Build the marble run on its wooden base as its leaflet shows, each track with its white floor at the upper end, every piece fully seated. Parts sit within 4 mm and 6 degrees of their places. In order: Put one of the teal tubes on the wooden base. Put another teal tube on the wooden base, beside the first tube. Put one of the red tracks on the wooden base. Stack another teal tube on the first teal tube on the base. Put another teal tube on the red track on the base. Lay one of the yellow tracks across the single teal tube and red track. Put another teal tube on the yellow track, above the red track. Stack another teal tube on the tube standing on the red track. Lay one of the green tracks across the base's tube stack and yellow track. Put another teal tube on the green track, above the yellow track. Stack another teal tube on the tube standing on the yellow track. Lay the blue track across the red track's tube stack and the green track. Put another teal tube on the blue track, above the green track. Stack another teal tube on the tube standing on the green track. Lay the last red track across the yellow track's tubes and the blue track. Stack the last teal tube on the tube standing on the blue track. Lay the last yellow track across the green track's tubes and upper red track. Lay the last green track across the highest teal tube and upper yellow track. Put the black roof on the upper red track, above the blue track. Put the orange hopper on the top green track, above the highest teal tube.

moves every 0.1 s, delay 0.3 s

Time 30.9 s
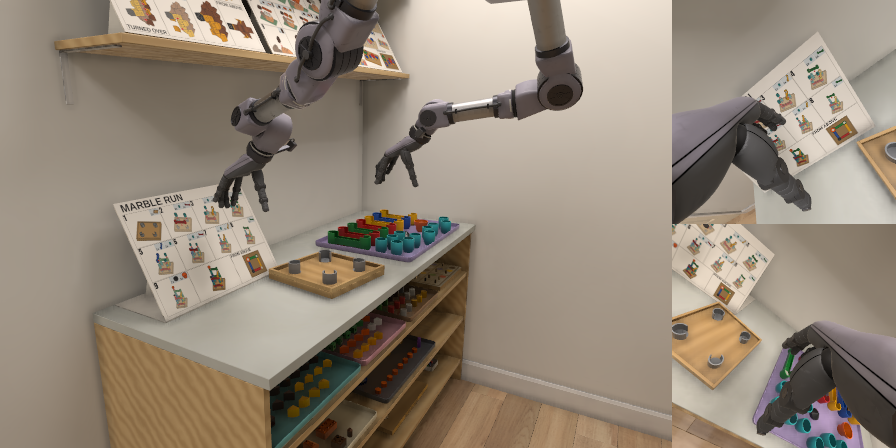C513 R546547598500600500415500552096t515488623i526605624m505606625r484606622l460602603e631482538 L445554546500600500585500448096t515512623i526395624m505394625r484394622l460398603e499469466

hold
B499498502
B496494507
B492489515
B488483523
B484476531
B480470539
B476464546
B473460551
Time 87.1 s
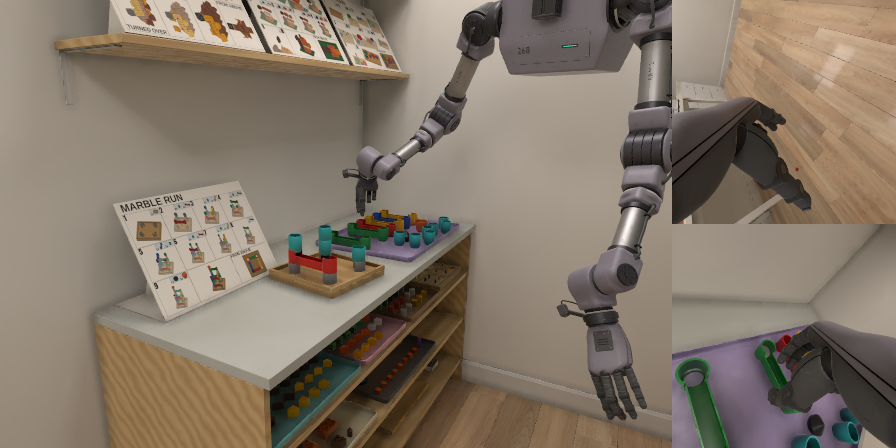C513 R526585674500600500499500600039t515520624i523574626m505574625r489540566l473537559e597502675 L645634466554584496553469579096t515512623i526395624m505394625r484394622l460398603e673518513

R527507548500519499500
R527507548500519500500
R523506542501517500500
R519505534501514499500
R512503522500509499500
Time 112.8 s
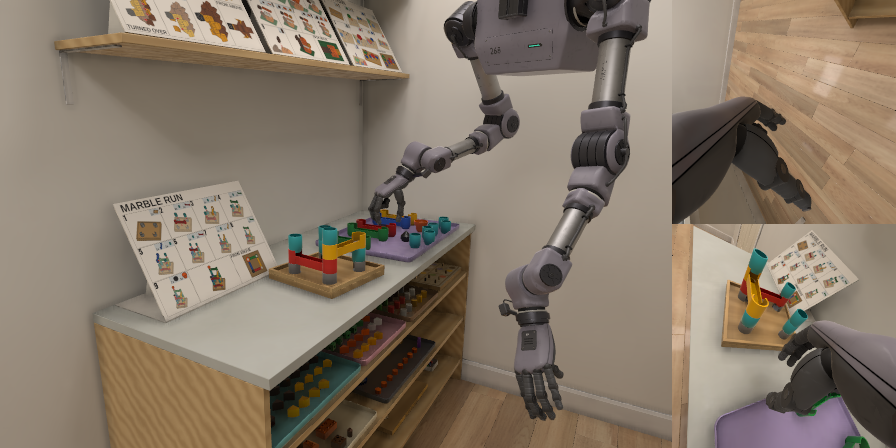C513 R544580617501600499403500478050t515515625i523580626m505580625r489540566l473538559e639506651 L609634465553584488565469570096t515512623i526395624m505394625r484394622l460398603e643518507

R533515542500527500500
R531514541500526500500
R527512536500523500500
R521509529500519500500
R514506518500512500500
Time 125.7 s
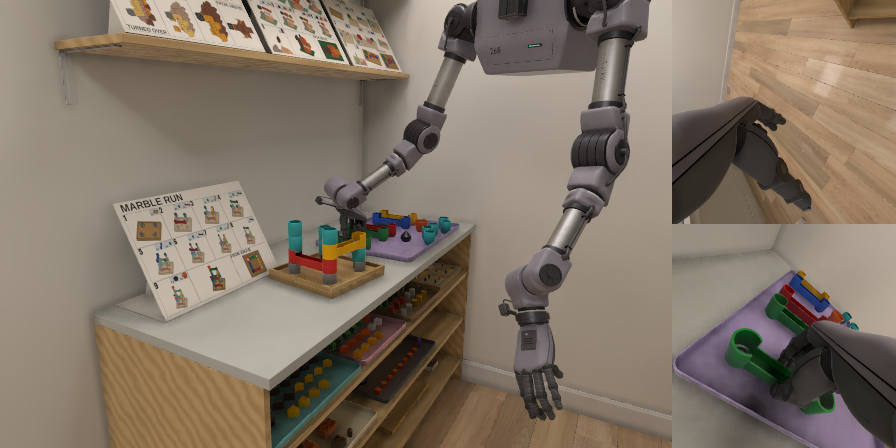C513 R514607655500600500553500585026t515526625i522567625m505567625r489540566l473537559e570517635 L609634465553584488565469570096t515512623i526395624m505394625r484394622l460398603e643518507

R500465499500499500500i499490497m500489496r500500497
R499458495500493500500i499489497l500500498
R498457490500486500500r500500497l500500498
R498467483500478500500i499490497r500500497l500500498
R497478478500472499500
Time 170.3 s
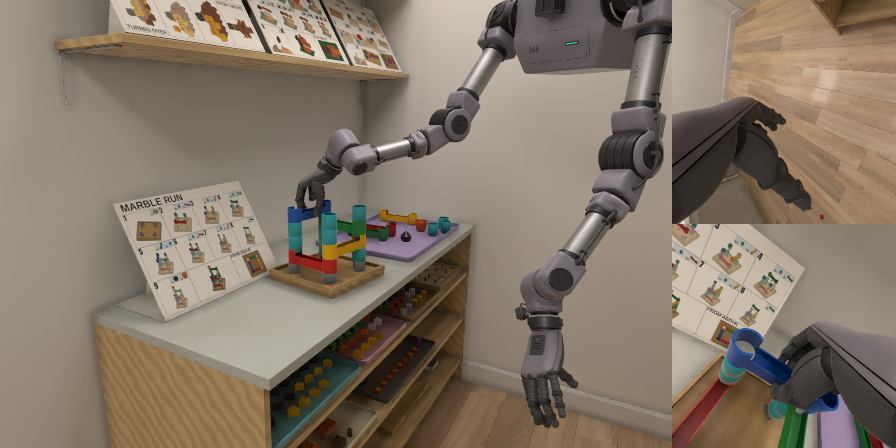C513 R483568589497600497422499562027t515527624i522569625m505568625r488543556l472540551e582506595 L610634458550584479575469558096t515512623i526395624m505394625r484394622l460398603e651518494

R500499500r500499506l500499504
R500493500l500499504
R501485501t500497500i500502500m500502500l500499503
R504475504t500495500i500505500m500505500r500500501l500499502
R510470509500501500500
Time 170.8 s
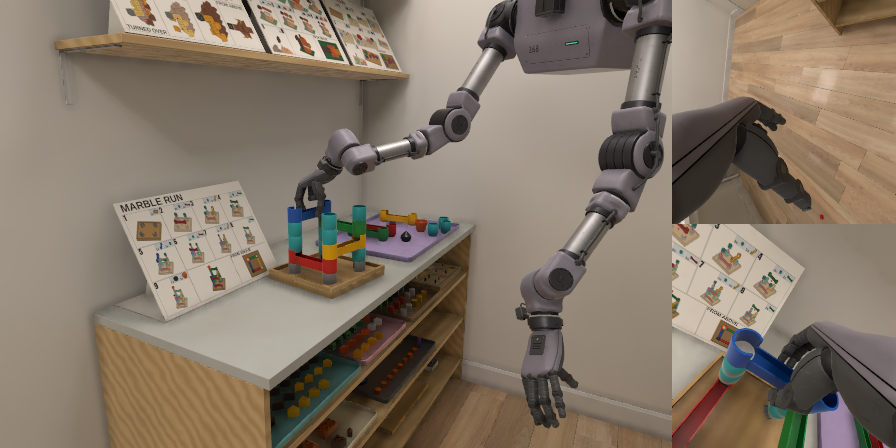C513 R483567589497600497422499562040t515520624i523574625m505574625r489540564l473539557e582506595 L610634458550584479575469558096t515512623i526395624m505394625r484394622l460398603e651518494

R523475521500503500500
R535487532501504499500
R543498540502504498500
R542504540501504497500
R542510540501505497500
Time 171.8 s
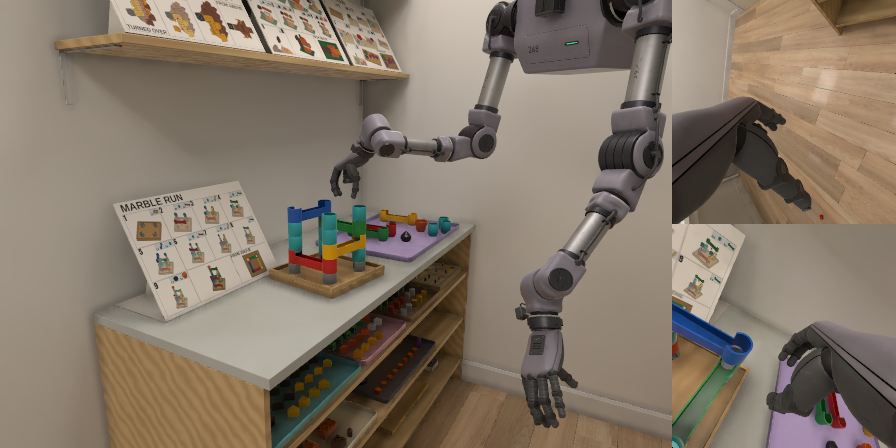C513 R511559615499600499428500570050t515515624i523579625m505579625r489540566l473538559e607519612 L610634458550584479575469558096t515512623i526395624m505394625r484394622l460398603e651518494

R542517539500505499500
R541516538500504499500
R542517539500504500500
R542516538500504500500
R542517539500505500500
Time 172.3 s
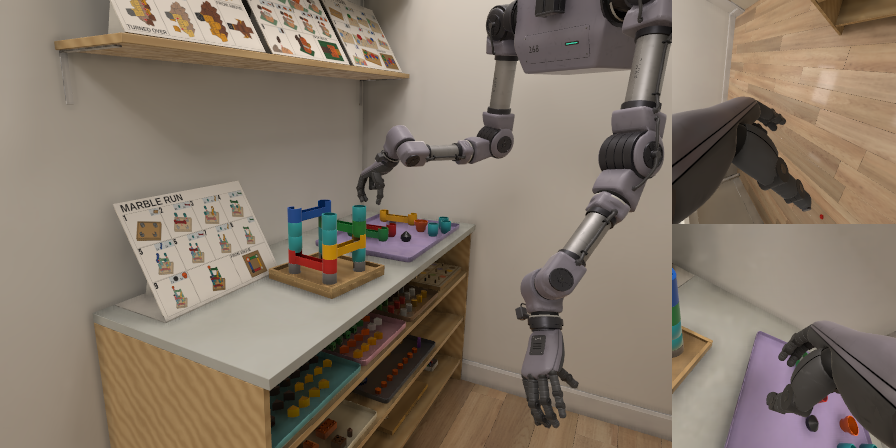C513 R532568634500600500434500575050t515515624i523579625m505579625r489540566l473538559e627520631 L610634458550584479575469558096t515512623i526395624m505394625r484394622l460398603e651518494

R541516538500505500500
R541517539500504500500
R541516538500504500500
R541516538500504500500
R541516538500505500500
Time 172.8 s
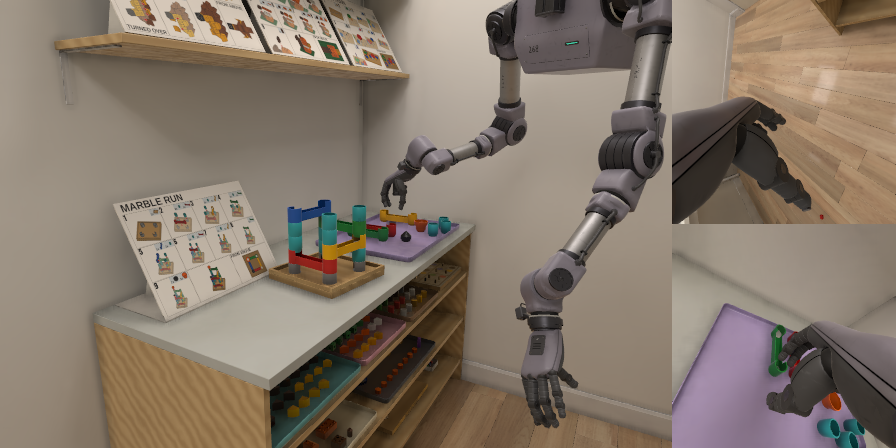C513 R554576654500600500440500580050t515515624i523579625m505579625r489540566l473538559e646512653 L610634458550584479575469558096t515512623i526395624m505394625r484394622l460398603e651518494

R542516538500505499500
R543517539500505499500
R542517539500504500500
R541516538500504500500
R535513532500504500500
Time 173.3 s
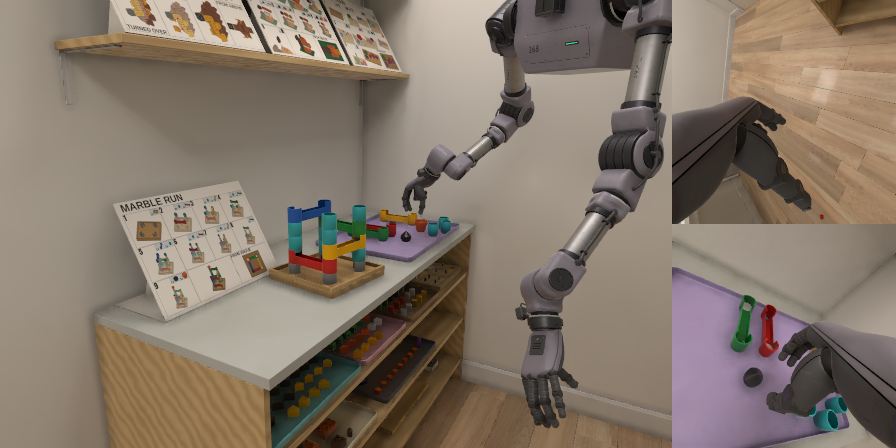C513 R575584673500600499446501584050t515515624i523579625m505579625r489540566l473538559e657497669 L610634458550584479575469558096t515512623i526395624m505394625r484394622l460398603e651518494

R528511526
R518507516500502500500
R511504510
R505502504
R502501502
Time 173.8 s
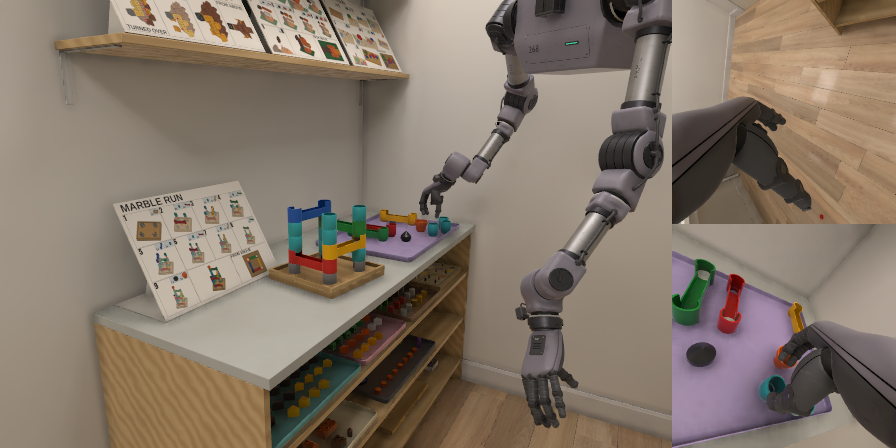C513 R593592690500600499451501587050t515515624i523579625m505579625r489540566l473538559e662487676 L610634458550584479575469558096t515512623i526395624m505394625r484394622l460398603e651518494

hold
hold
R500512501501500500500
R501523502
R501526500
R500521500t500502500i500499500m500499500
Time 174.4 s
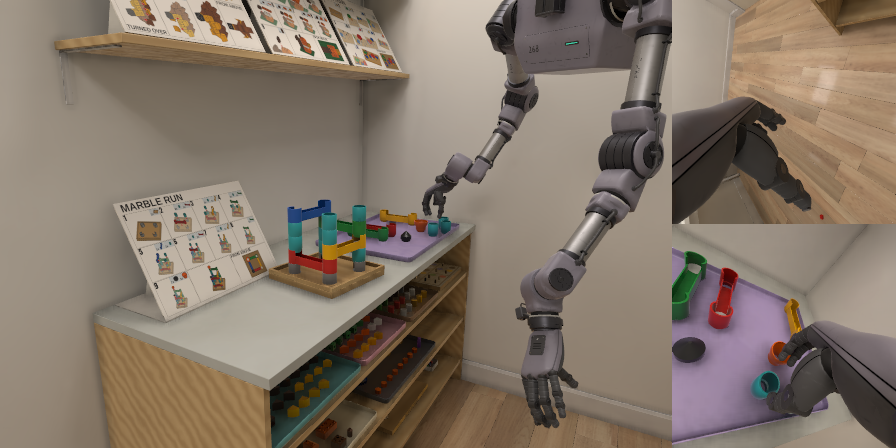C513 R595592691500600499452500588050t515515624i523579625m505579625r489540566l473538559e663485677 L610634458550584479575469558096t515512623i526395624m505394625r484394622l460398603e651518494

R500515500t500506500i500495500m500495500
R500509500
R500505500i500496500m500495500
Rt500503500i500496500m500495500
Ri500496500m500495500
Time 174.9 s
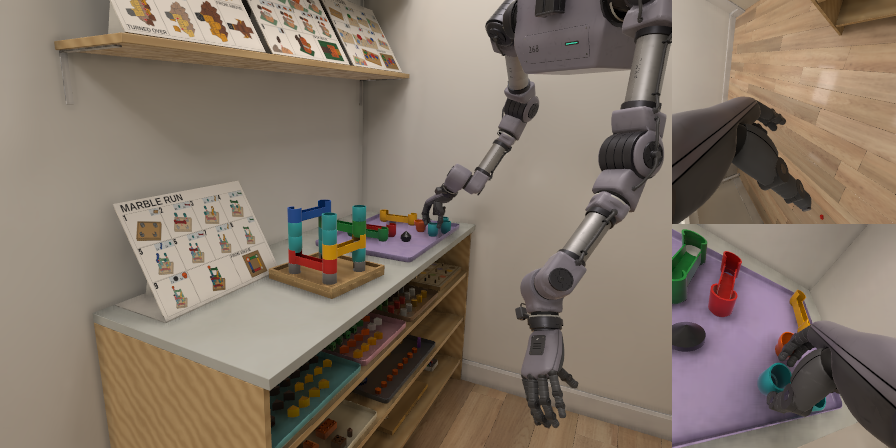C513 R595603692500600500452500588046t515517624i523578625m505578625r489540566l473538559e661494670 L610634458550584479575469558096t515512623i526395624m505394625r484394622l460398603e651518494

Rt500503500i500496500m500495500
Rt500498500i500501500m500495500
Rt500502500i500499500m500499500
R500499500t501511498i500496499m500497498r500501498l500500499
R500493500t501519496i499492498m500494497r500500497l500500497
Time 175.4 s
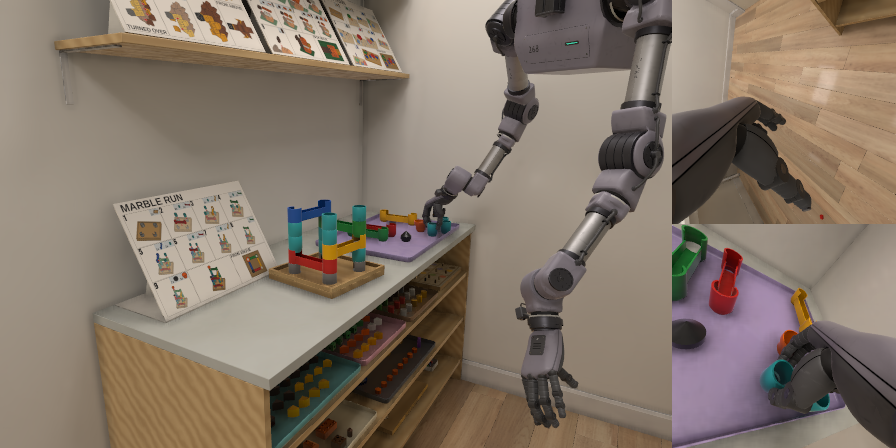C513 R595604692500600500452500588036t515521624i523572625m505570625r489540566l473538559e661495669 L610634458550584479575469558096t515512623i526395624m505394625r484394622l460398603e651518494

R500485500t501514498i500494499m500495498
R500474501t501513498i499493499m500493499r500500497
R499465500i499492499r500500497l500500498
R494458495t501514497m500492498l500500498
R485455488500498500500t501517496i499491498m500492497r500500497l500500498
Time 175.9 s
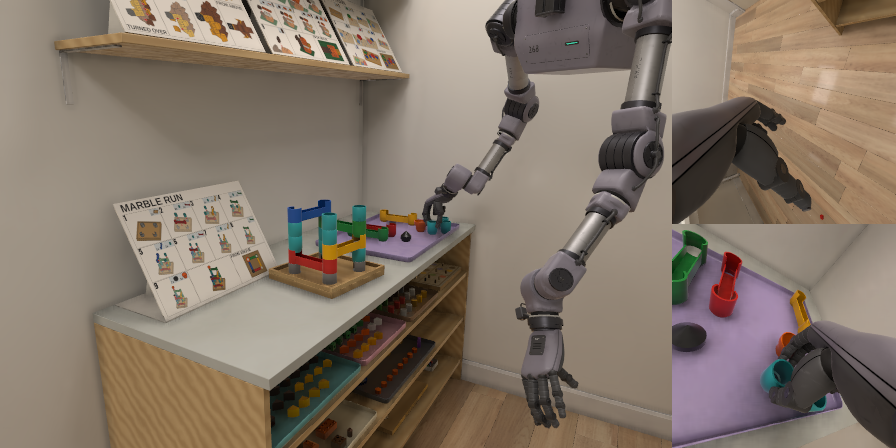C513 R595601692500600500452500588033t515523624i523571625m505569625r489540563l473538557e662493671 L610634458550584479575469558096t515512623i526395624m505394625r484394622l460398603e651518494

R473465478500496500500t502519495i499490497m500491496l500501498
R463476469500495500500i499490498r500501497l500501498
R459484464500494500500m500492497l500501498
R457484463500494500500r500501498l500501498
R458484465500494500500
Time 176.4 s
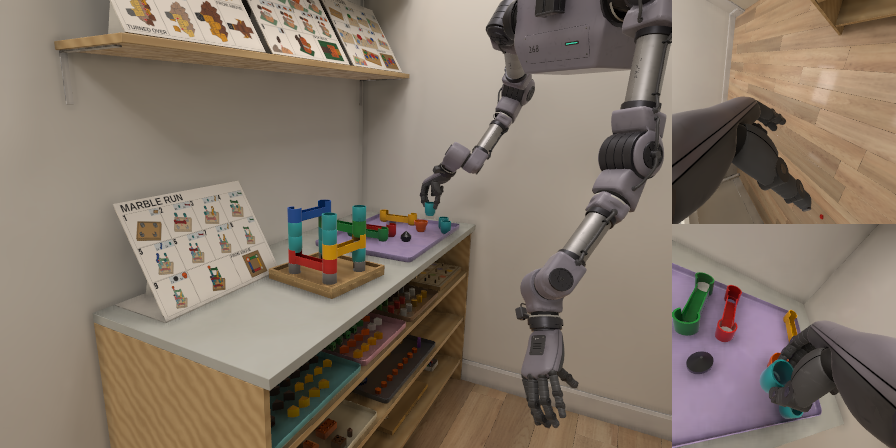C513 R589581688500600501450499587032t515523624i523570625m505568625r489540559l473538554e661480683 L610634458550584479575469558096t515512623i526395624m505394625r484394622l460398603e651518494

R457484465500494500500
R459485465500494500500r500502499l500501499
R459485464500494500500
R458485464500494500500
R457484464500493500500
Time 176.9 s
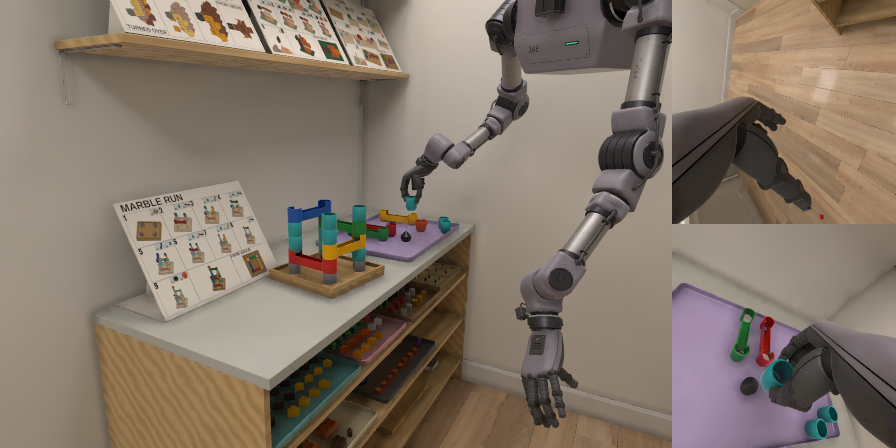C513 R568573669500600501441500581032t515523624i523571625m505569625r488541556l472539551e654493675 L610634458550584479576469558096t515512623i526395624m505394625r484394622l460398603e651518494

R458484465500493501500
R458484465500494501500
R458484464500494500500
R458484464500494500500
R458483464500494500500
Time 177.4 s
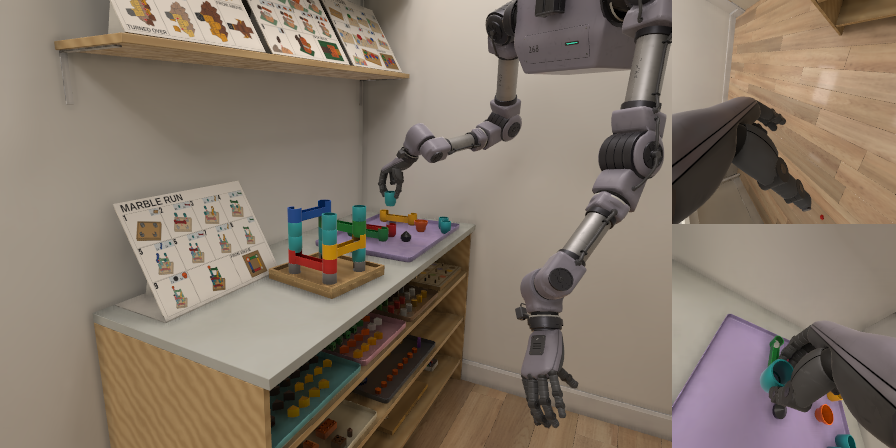C513 R545564650500600501432499573032t515523624i523571625m505569625r488543556l472540551e639513653 L610634458550584479576469558096t515512623i526395624m505394625r484394622l460398603e651518494

R459484465500494500500
R459485465500494500500
R458484465500494501500
R458484464500494501500
R458484465500494500500
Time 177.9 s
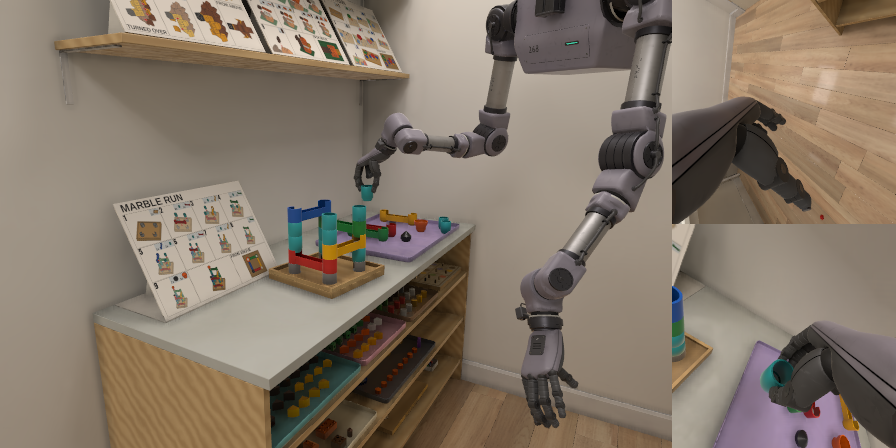C513 R526557633500600501425500566032t515523624i523571625m505569625r488543556l472540551e623519636 L610634458550584479576469558096t515512623i526395624m505394625r484394622l460398603e651518494

R459484465500494500500
R459484466500494500500
R466487470500495501500
R473489477500496501500
R483493485
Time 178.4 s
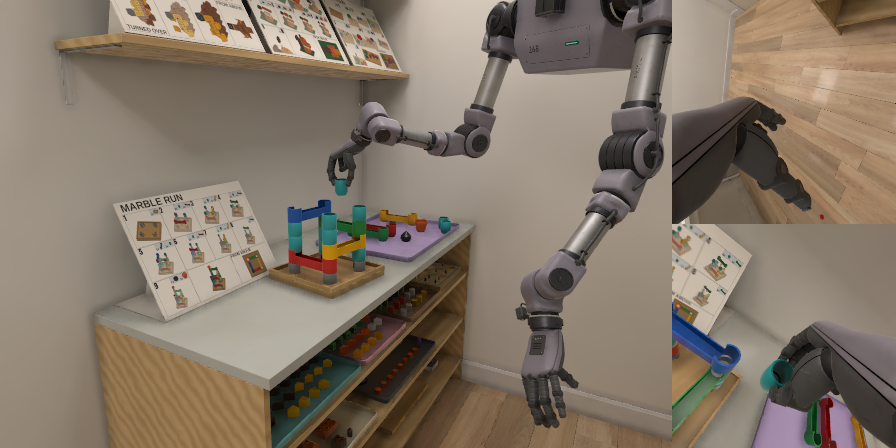C513 R502548613500600501418500557032t515523624i523571625m505569625r488543556l472540551e599517613 L610634458550584479576469558096t515512623i526395624m505394625r484394622l460398603e651518494

R491496492500498500500
R496499497
hold
hold
hold
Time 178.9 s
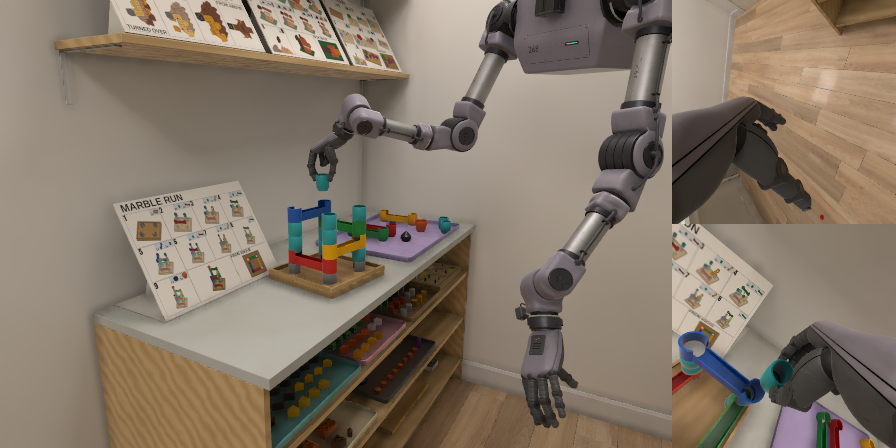C513 R492544605500600501415500553032t515523624i523571625m505569625r488543556l472540551e591514607 L610634458550584479576469558096t515512623i526395624m505394625r484394622l460398603e651518494

hold
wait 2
R505509496497500502500
R509517492495500503500
R508519493
R503513498
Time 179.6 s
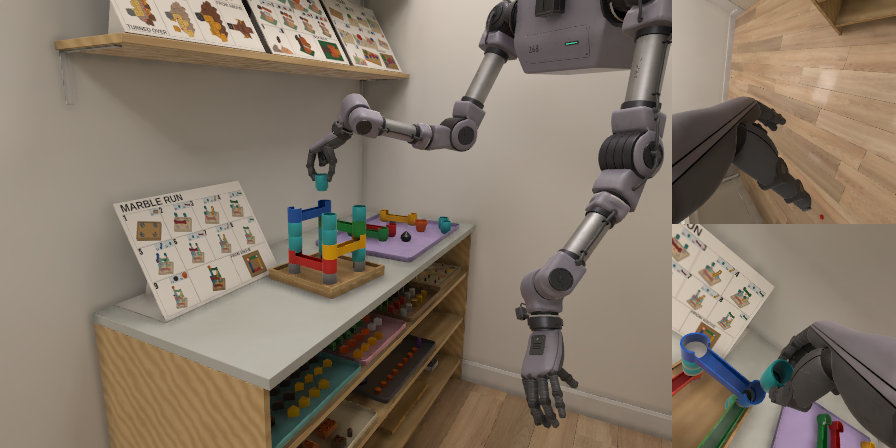C513 R491544605500600501415499552032t515523624i523571625m505569625r488543556l472540551e591513607 L610634458550584479575469558096t515512623i526395624m505394625r484394622l460398603e651518494

R499509500
R500508501
R500507500
R500506500
hold
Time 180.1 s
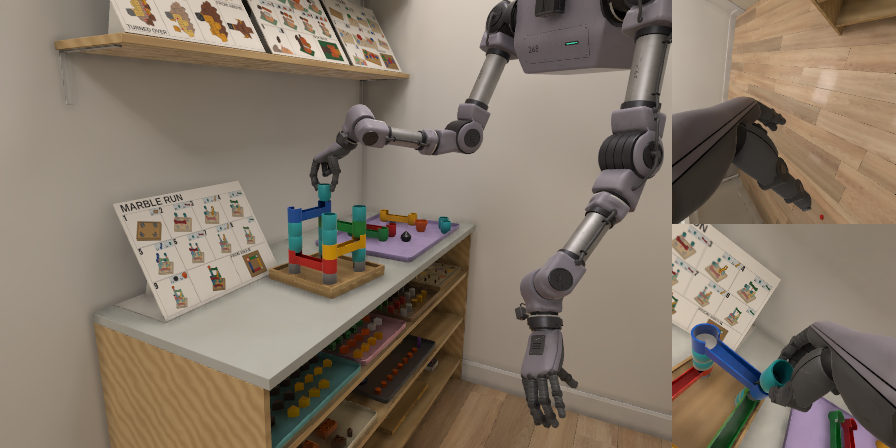C513 R494552602497600496415500552032t515523624i523571625m505569625r488543556l472540551e596515607 L610634458550584479575469558096t515512623i526395624m505394625r484394622l460398603e651518494

hold
R500500500
hold
Rt500514496i499492498m500494498
R500501500t500505499i500497499m500498499
R500502500t500499500i500501500m500501500
hold
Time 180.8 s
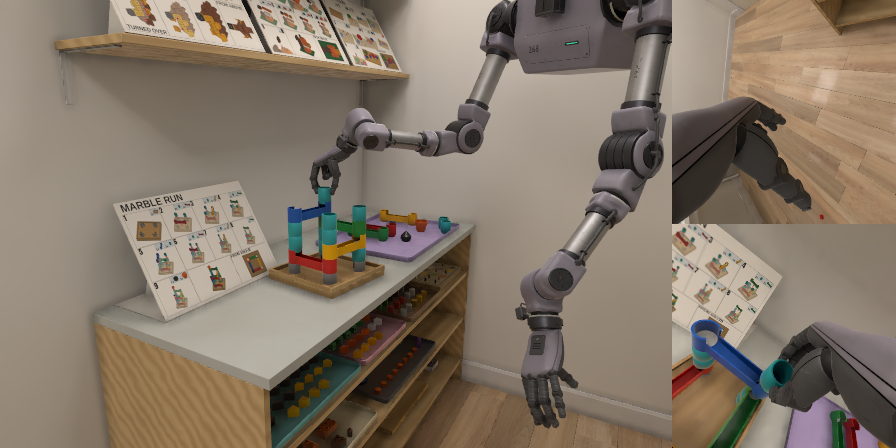C513 R494554602497600496415499552032t515523624i523571625m505569625r488543556l472540551e596515607 L610634458550584479575469558096t515512623i526395624m505394625r484394622l460398603e651518494

Rt501500500i500501500m500501500
Rt501500500i500501500m500501500
Rt500497500i500503500m500503500
Rt500493500i501507500m500508500r500499503l500499502
Rt500493500m500508500r500497506l500499504
Rt500496500r500497506l500499504
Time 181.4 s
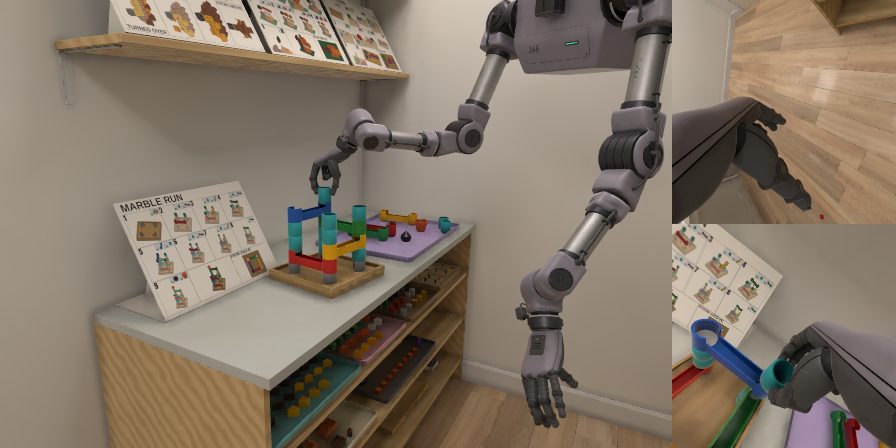C513 R494554602497600496415500552036t515521624i523573625m505571625r488543556l472540551e596515607 L610634458550584479575469558096t515512623i526395624m505394625r484394622l460398603e651518494

Ri500501500r500498506l500499505
R500499500r500500505l500499504
R500493500l500499504
R500486501500501500500r500500502
R503477504500502500500
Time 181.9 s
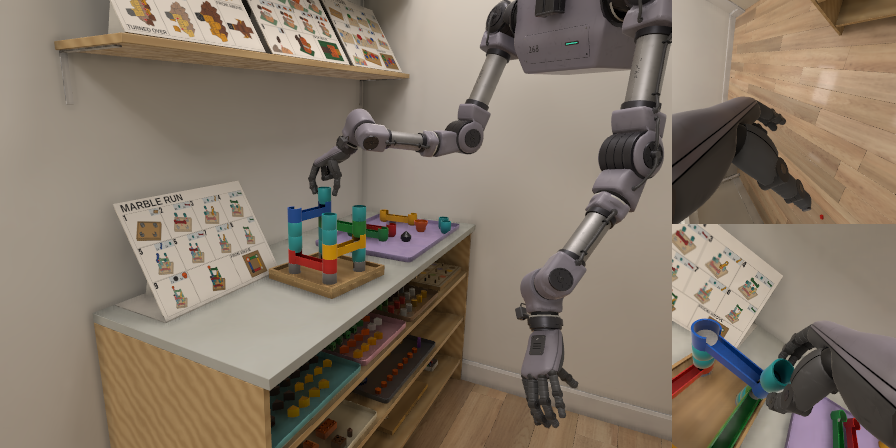C513 R494554602497600496415500552050t515514624i523579625m505579625r489540563l473539556e596515607 L610634458550584479575469558096t515512623i526395624m505394625r484394622l460398603e651518494

R509473508500504500500
R522485519500510499500
R534503528501515498500
R540515534502518498500
R541517534502518498500
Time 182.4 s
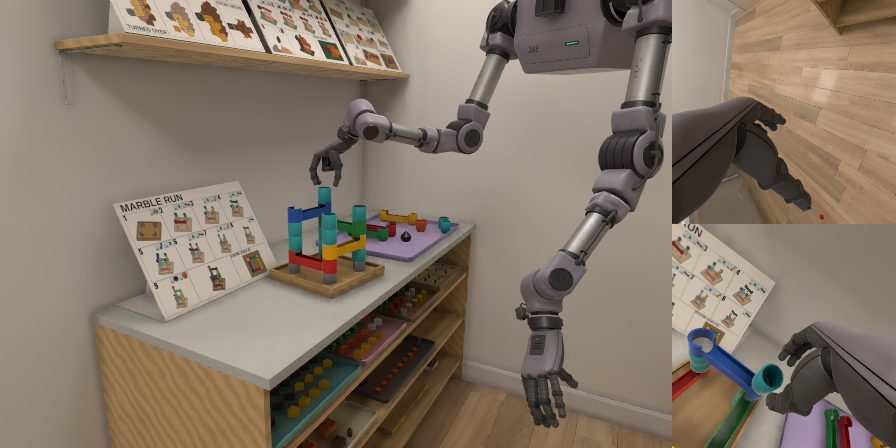C513 R495546604497600496416499555050t515514624i523579625m505579625r489540566l473538559e596516608 L610634458550584479575469558096t515512623i526395624m505394625r484394622l460398603e651518494

R540518534501519498500
R540518535501519498500
R540518535501518498500
R540518535501518499500
R540518534500518499500
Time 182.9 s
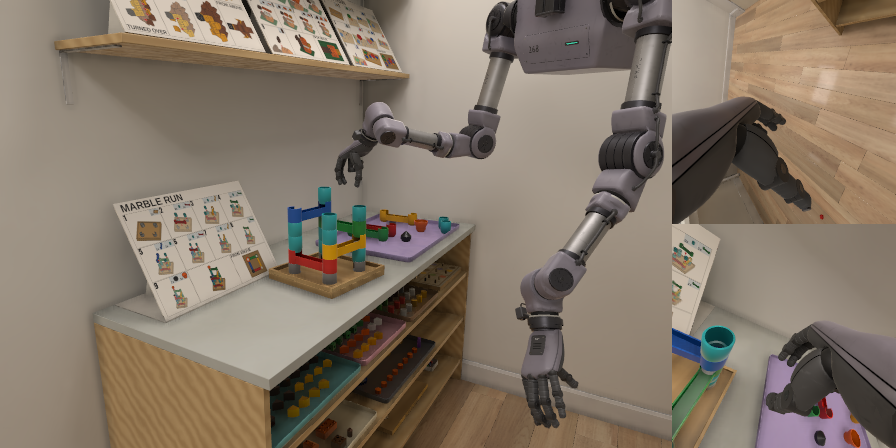C513 R516552622499600499439500579050t515514624i523579625m505579625r489540566l473538559e613520620 L610634458550584479575469558096t515512623i526395624m505394625r484394622l460398603e651518494

R540518534500518499500
R540517534500518499500
R540517535500519500500
R540517535500519500500
R540517534500518499500
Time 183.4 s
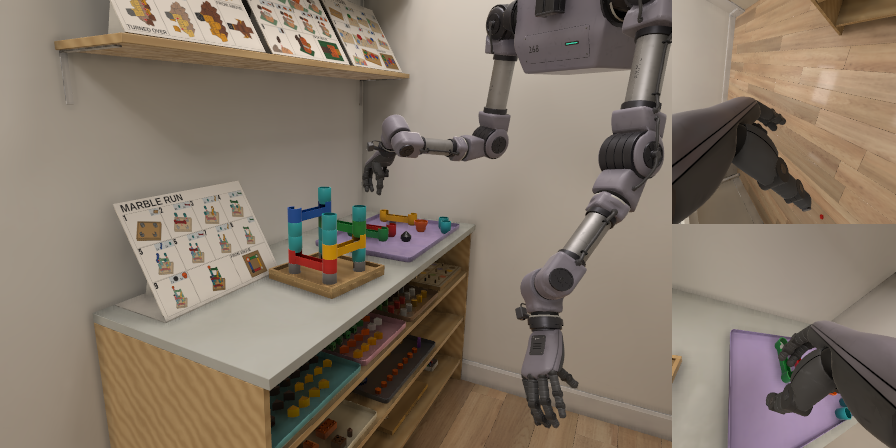C513 R537561639500600499467500594050t515514624i523579625m505579625r489540566l473538559e627520635 L610634458550584479575469558096t515512623i526395624m505394625r484394622l460398603e651518494

R541518534500518499500
R541518535500519499500
R540517535500518499500
R539516535500518499500
R540517534500518500500
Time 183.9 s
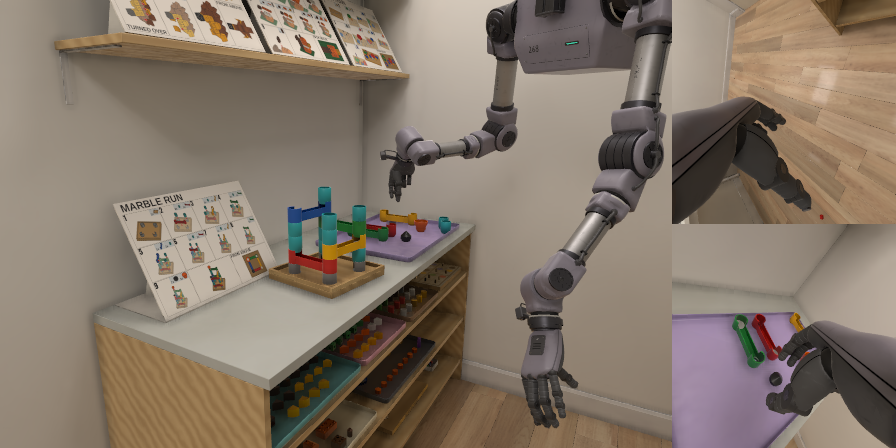C513 R556569655499600499496501600050t515514624i523579625m505579625r489540566l473538559e637515649 L610634458550584479575469558096t515512623i526395624m505394625r484394622l460398603e651518494

R540517534500518500500
R541518535501519499500
R540517535500518499500
R539516534500518500500
R540516534500518500500
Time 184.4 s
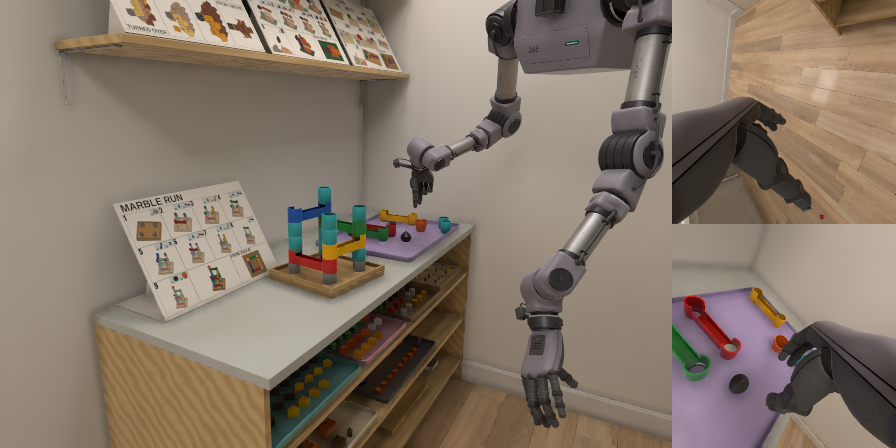C513 R576578673499600499528501596050t515514624i523579625m505579625r489540566l473538559e646504666 L610634458550584479575469558096t515512623i526395624m505394625r484394622l460398603e651518494

R541517535500519499500
R539517533500518499500
R534514529500515500500
R527511523500512500500
R519507516500508499500
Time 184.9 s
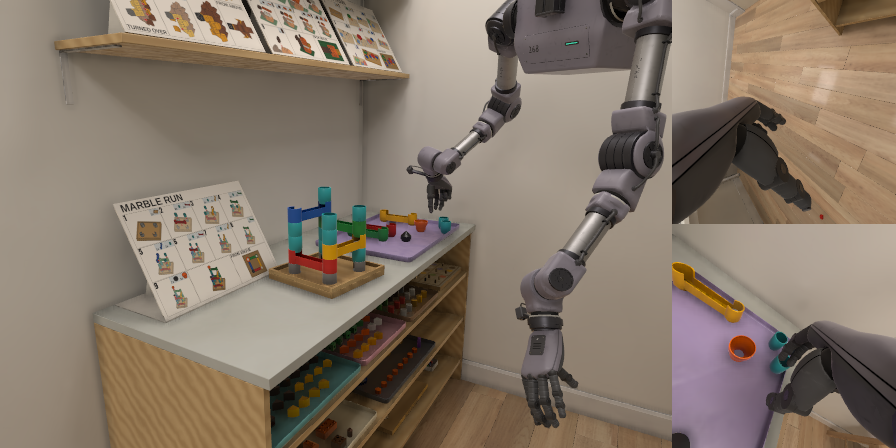C513 R597587690500600500558501582050t515514624i523579625m505579625r489540566l473538559e649492678 L610634458550584479575469558096t515512623i526395624m505394625r484394622l460398603e651518494

R510504509500505499500
R504502503
R502501501500501500500
hold
hold
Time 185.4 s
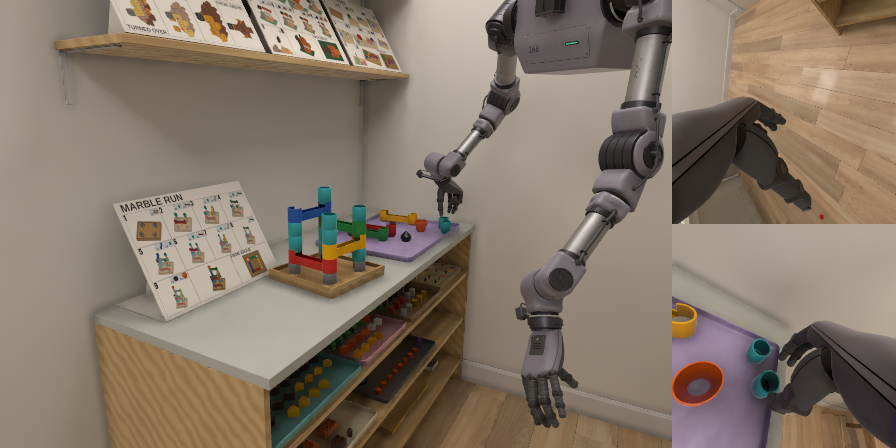C513 R609592701500600500572500569050t515514624i523579625m505579625r489540566l473538559e649487682 L610634458550584479575469558096t515512623i526395624m505394625r484394622l460398603e651518494

hold
R500511501
R500522501
R501526499
R501521499500499500500t500502500i500498500m500499500
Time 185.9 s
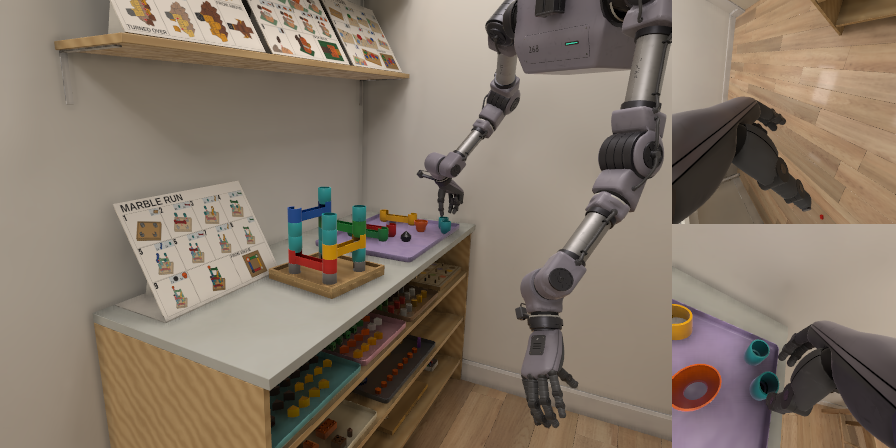C513 R610593701500600500573500568050t515514624i523579625m505579625r489540566l473538559e649487682 L610634458550584479575469558096t515512623i526395624m505394625r484394622l460398603e651518494

R501514500t500505500i500495500m500496500
R500509500
R500505500t500505500i500495500m500496500
Rt500504500i500495500m500496500
R500500500t500504500i500495500m500496500
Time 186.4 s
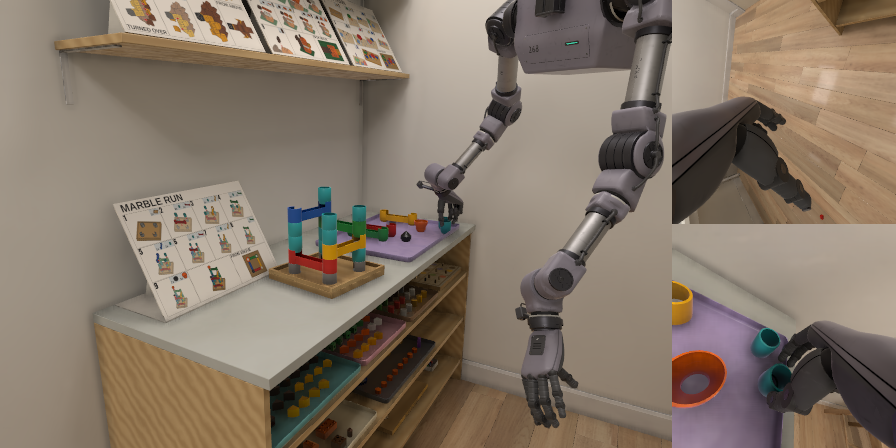C513 R610603701500600499572500569045t515517624i523576625m505577625r489540566l473538559e648496674 L610634458550584479575469558096t515512623i526395624m505394625r484394622l460398603e651518494

Rt500503500i500495500m500496500
Rt500499500i500500499m500496500
Rm500496500
R500499500i500501500m500496500
R500493500t500501500i500501500m500501500
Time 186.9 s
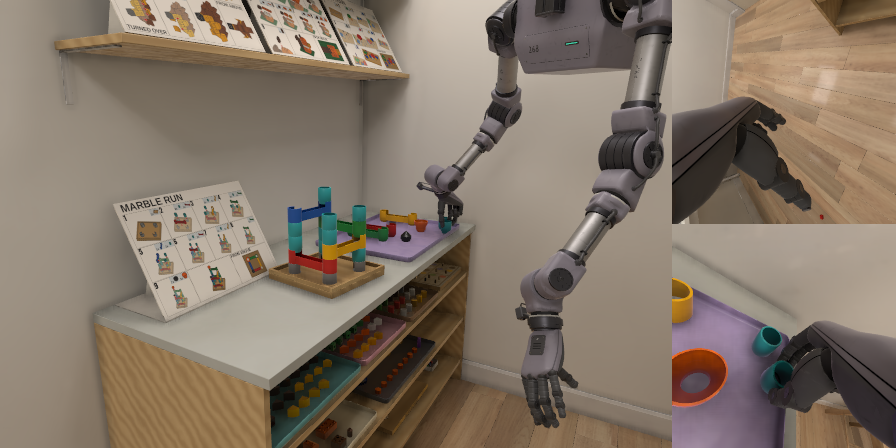C513 R610604701500600500572500569036t515520624i523571626m505570625r489540566l473538559e648497673 L610634458550584479575469558096t515512623i526395624m505394625r484394622l460398603e651518494

R500485501t500508499i500498500m500499499r500500499
R500473502t501511498i500496499m500497499r500500497l500500497
R499464500
R493456493500495500500t501509499i500495500m500494499r500500497
R487456484500488500500t501510498i500494499m500493498r500500497l500500498
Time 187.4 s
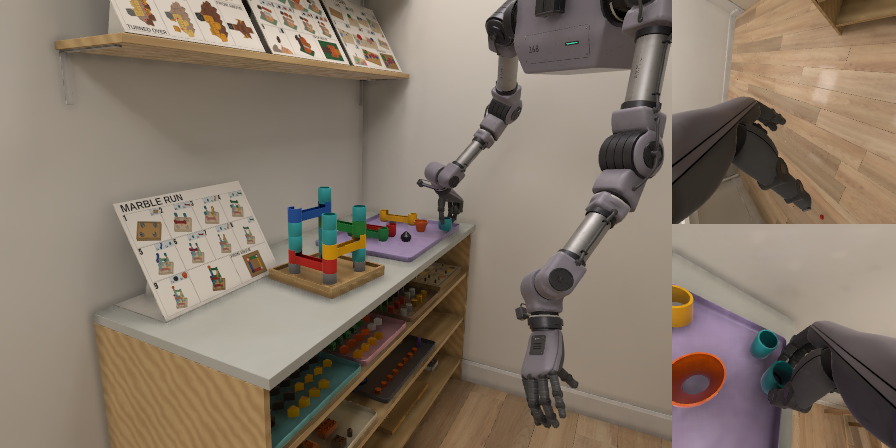C513 R610600701500600500572500569035t515521624i523572625m505570625r489540565l473538559e649495675 L610634458550584479575469558096t515512623i526395624m505394625r484394622l460398603e651518494

R477465470500480500500t501513498i499493499m500492498l500500498
R469478460499473500500t501515497i499493498m500492497r500500497l500500498
R464485454499470500500t501517496i499492498m500491497r500501497l500501498
R464486454500469500500t501519495i499491498l500501498
R464486455501469500500r500501498l500501498
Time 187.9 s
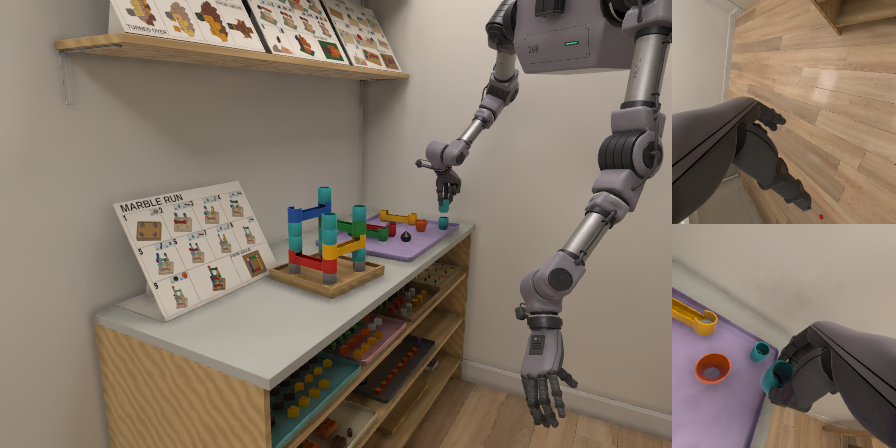C513 R603580694500600500557500582033t515522624i523571625m505568625r489540561l473538555e650480687 L610634458550584480575469558096t515512623i526395624m505394625r484394622l460398603e651518494

R464486454500468500500r500501498l500501498
R464486454500469501500m500490496
R464485454500469501500
R464485454500469501500r500501499l500501499
R464485455500469501500
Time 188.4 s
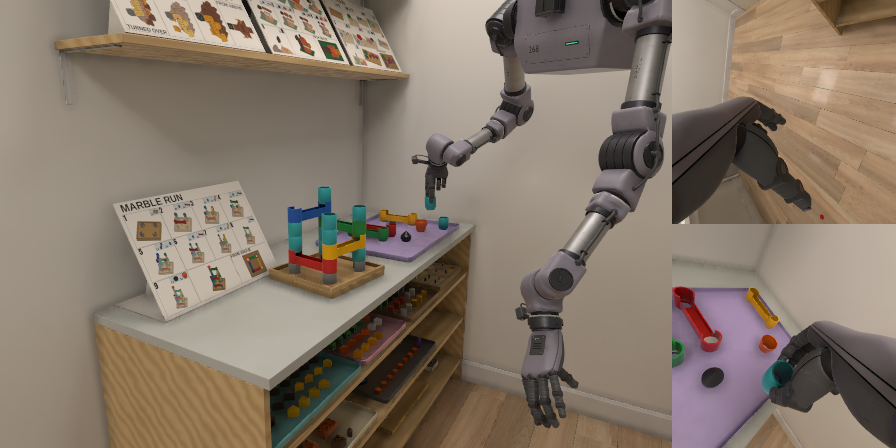C513 R586573671501600499507501600032t514523624i523571625m505568625r488542557l472539552e657496670 L610634458550584479575469558096t515512623i526395624m505394625r484394622l460398603e651518494

R465485456500469501500
R464485454500468501500
R464486454500469501500
R464486455499469501500
R464485455499469501500
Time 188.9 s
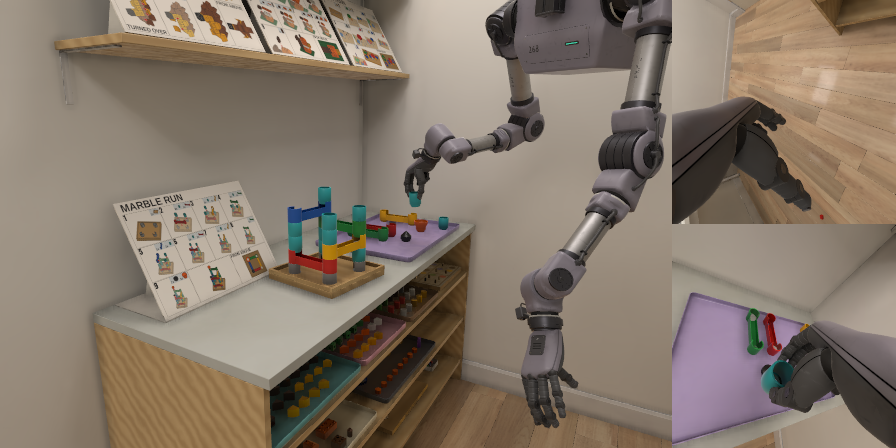C513 R566565645501600500449500586032t514522624i523570625m505568625r488543556l472540551e657511645 L610634458550584479575469558096t515512623i526395624m505394625r484394622l460398603e651518494

R464485455499469501500
R465485454500469500500
R464485454500468500500
R464485455499469500500
R465485456499469501500
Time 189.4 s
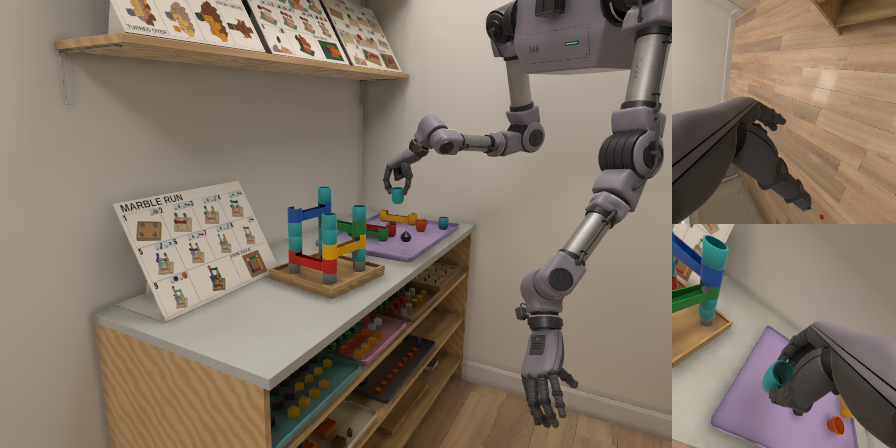C513 R550558625500600500415500552032t514522624i523570625m505568625r488543556l472540551e651516632 L610634458550584479575469558096t515512623i526395624m505394625r484394622l460398603e651518494

R465485455499469501500
R465486455499469500500
R464485455499469500500t503519496m500491497
R465485456499470500500
R471488462499474500500
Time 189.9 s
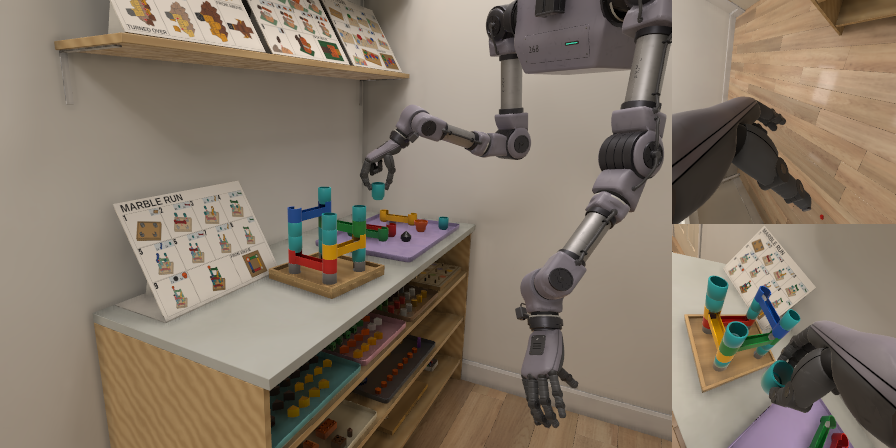C513 R532550602500600501400500500032t514522624i523570625m505568625r488543556l472540551e635521618 L610634458550584479576469558096t515512623i526395624m505394625r484394622l460398603e651518494

R477491469499479500500
R485494480499486500500
R491497489499492500500
R497499496
hold
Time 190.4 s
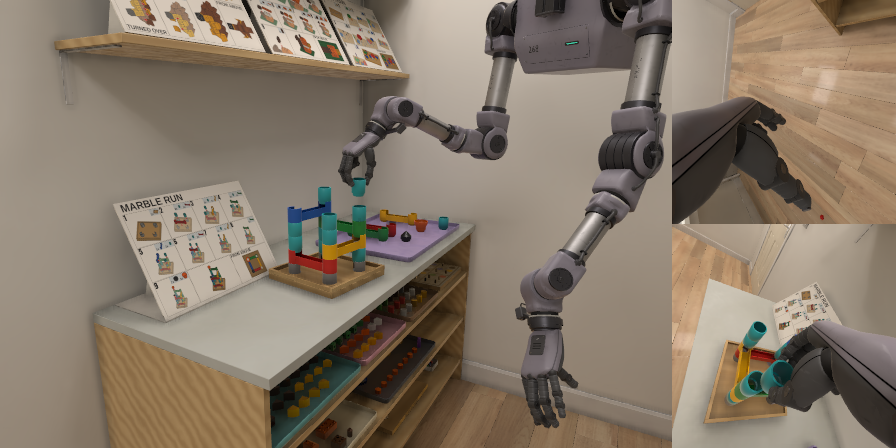C513 R517544583500600500410500456032t515522624i523571625m505568625r488543556l472540551e615520609 L610634458550584479576469558096t515512623i526395624m505394625r484394622l460398603e651518494

hold
hold
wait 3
R504510500496500498500
R508519501493500497500
R507520502495500497500
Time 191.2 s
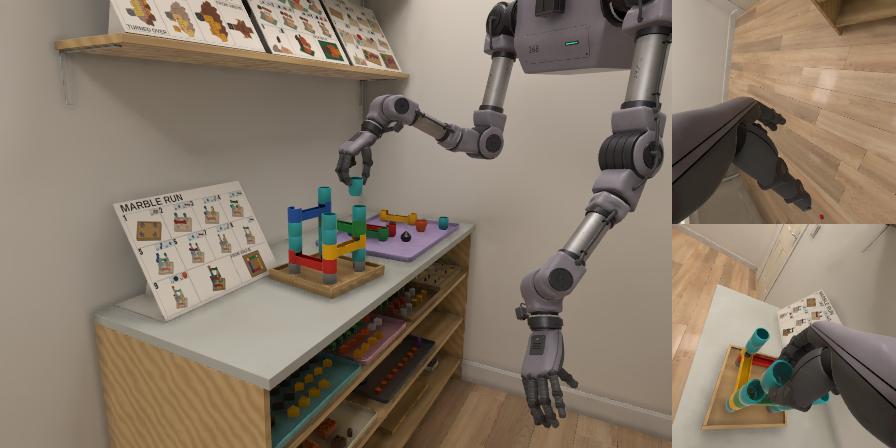C513 R515544581500600499412499452032t516522624i523571625m505568625r488543556l472540551e611520608 L610634458550584479575469558096t515512623i526395624m505394625r484394622l460398603e651518494

R503513501498500499500t501519495
R500510499
R500509499
R500507500
R500505500
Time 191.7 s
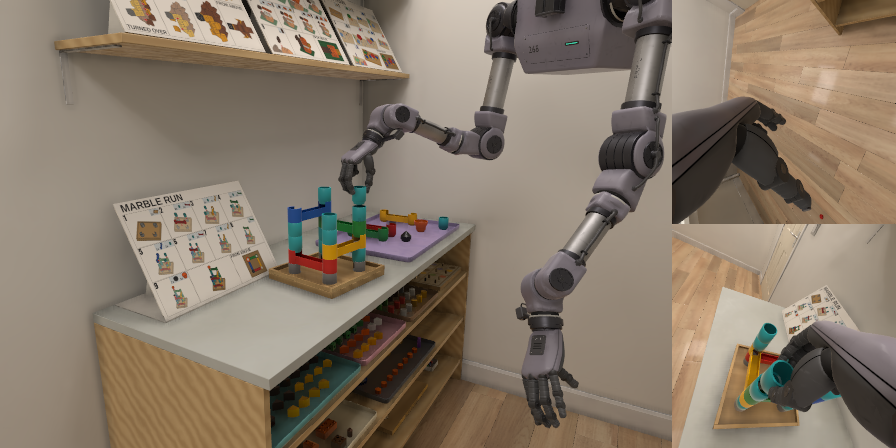C513 R518550582503600493412499452032t515522624i523571625m505568625r488543556l472540551e614521613 L610634458550584479575469558096t515512623i526395624m505394625r484394622l460398603e651518494

R500503500
hold
hold
R500501500t501514497i500493499m500493498
R500502500t500505499i500498499m500498499
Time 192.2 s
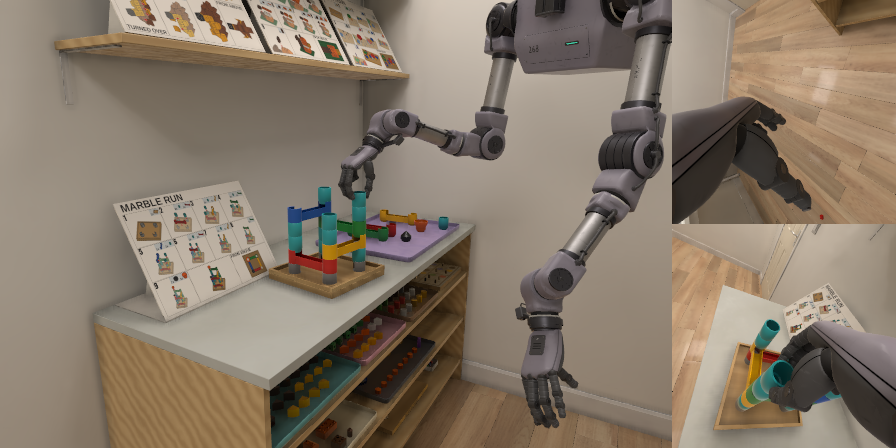C513 R518554581503600493412499452032t515523624i523571625m505568625r488543556l472540551e614521613 L610634458550584479575469558096t515512623i526395624m505394625r484394622l460398603e651518494

Rt500499500i500501500m500501500
hold
Ri500501500m500501500
Rt500499500i500501500m500501500
R500501500t500497500i500503500m500503500
Rt500493500i501507500m500509500r500499503l500499502
Rr500498506l501498505
Rt500496500r500497507l501498506
